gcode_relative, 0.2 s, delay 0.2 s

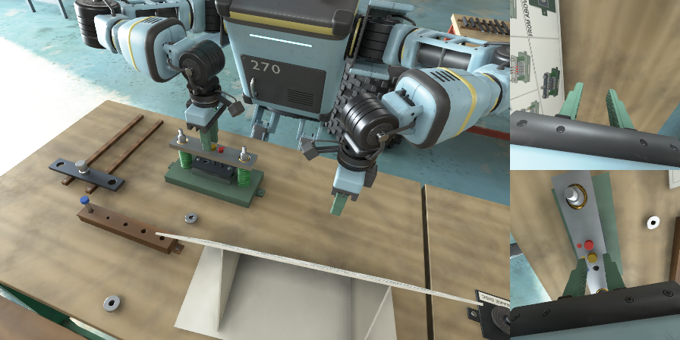R 433 -83 141, -1 0 -100, 100 0 -1, 26. L 494 250 133, 0 0 -100, -100 0 0, 38. Base. Camera 931 205 617, -67 -22 -71, -35 94 4

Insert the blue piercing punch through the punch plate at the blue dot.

T1 G91 G1 X36.6 Y-34.2 Z0.3 A-0.2 B-0.5 C0.0 S33.5
